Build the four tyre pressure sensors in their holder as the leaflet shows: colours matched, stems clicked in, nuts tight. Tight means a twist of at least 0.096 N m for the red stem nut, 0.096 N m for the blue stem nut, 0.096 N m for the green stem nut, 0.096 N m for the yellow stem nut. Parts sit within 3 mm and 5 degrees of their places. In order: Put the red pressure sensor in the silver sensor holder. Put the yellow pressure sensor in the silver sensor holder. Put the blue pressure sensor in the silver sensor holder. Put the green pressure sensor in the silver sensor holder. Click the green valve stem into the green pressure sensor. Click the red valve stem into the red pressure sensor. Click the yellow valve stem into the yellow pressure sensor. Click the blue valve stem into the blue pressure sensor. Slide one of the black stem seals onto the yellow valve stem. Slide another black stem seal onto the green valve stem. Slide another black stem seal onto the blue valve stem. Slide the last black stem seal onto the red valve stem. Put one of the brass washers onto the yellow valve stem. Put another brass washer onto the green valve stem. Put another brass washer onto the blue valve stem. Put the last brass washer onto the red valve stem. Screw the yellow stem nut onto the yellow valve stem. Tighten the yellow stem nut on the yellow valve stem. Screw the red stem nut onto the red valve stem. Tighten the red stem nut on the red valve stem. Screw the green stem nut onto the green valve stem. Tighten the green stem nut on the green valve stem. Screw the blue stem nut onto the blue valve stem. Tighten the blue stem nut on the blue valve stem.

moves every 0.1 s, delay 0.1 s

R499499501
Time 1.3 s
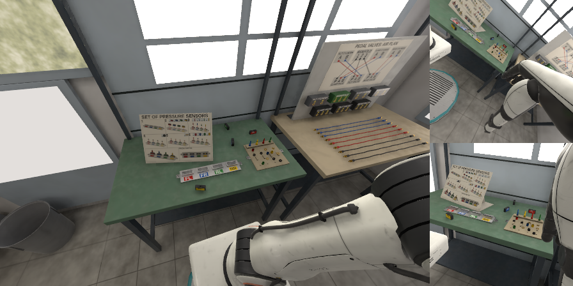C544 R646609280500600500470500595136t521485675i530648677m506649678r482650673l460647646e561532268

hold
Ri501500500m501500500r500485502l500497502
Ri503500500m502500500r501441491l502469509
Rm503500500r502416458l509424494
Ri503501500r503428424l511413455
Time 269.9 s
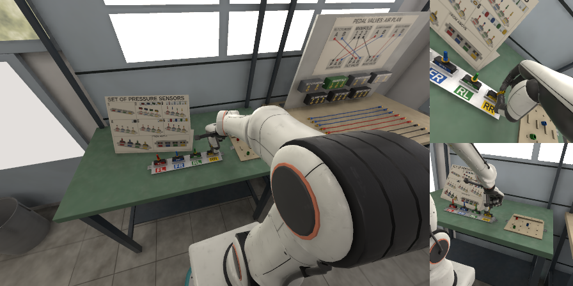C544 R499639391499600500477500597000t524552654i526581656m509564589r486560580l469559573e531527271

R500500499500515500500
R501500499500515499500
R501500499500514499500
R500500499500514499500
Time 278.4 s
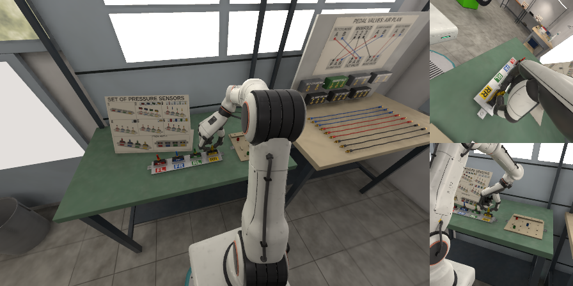C544 R498639390500600500412500453002t525550655i526584657m509561605r486557594l469556585e529537315

Rt500499500i500499500
Rt501505497i501494497m500500498r500500498l501500498
Rt502511494i502489494m500500495r500500496l501501496
Rt502516492i503486492r500500496
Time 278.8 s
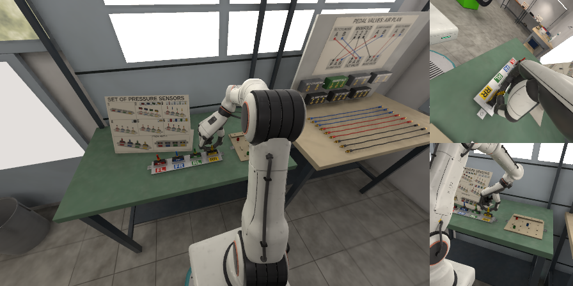C544 R498638390499600500412500453000t525551654i526582656m509561604r486557593l470556584e529537315

R501500499500501500500t502514493m500500495r500500496l501501496
R501502500500508500500t502516493i503485493m500500495r500500496l501501497
R501503500500515500500r500501496l501501497
R501504499500518500500m500500496r500501496l500501497
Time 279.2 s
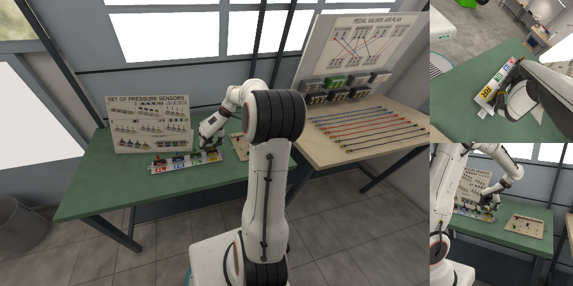C544 R498639391500600500408500461000t525552654i527581656m509562597r486557587l470557579e530536313

R501505499500520500500t502515493m500500496r500501496l500501497
R502505499501529500500
R502505499501538500500m500501496r500501496l500501497
R503505499501542500500
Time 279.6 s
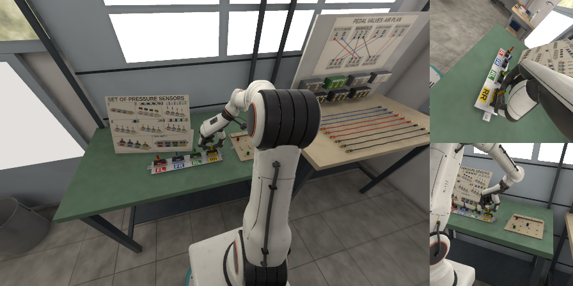C544 R498639391500600499400500498000t524552653i527581656m509562593r486558583l469559575e531531302

R503505499501542500500
R502505498501541499500m500502498r499502498l500500498
R502505498501539499500
R502505498502533500500
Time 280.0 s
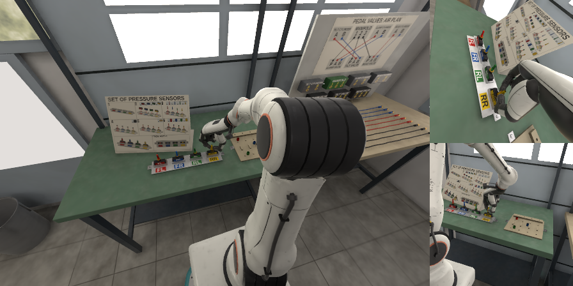C544 R499640391500600498418500557000t524552653i527581656m509564589r486560580l469559573e530527285

R501505498502526499500
R501505498501522499500
R501505498500521499500
R501505498500520499500
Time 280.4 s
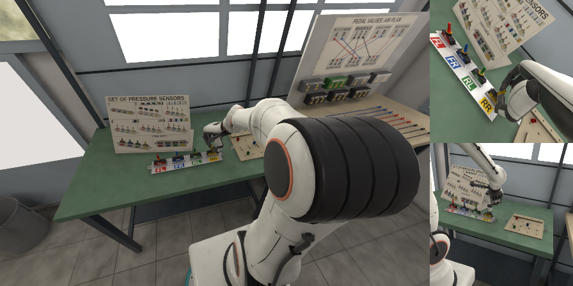C544 R499640391499600500446500584000t524552653i527581656m509564589r486560579l469559572e531527276

R501505498500518499500
R501505498500516499500
R500505498500514499500
R500505498500513499500
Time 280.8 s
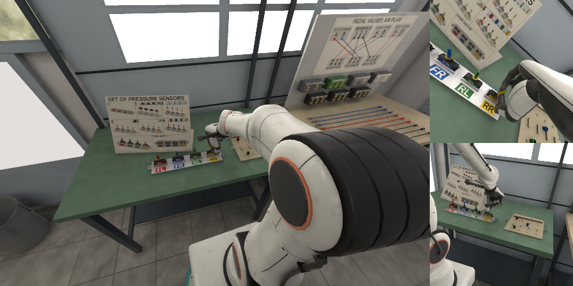C544 R499640391499600500470500596000t524552653i527581656m509564589r486560579l469559572e531527272

R500505498499514499500
R500505498499515500500
R500505498499515500500
R500505498499516499500
